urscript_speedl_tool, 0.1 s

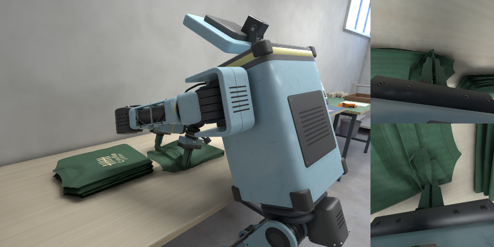R -144 449 1061, -21 96 -17, -75 -27 -60, 3. L 9 451 875, -21 96 -17, -75 -27 -60, 4. Base. Camera 484, 1 29 96, 100 -2 0

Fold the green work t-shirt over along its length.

speedl(in_tool([0.001, 0.013, 0.000, 0.03, 0.02, -0.04]), a=5) # right
rq_move(213) # right
speedl(in_tool([0.004, 0.012, -0.010, 0.06, 0.02, 0.01]), a=5) # left
rq_move(211) # left
set_base([0.000, 0.000, 0.00])
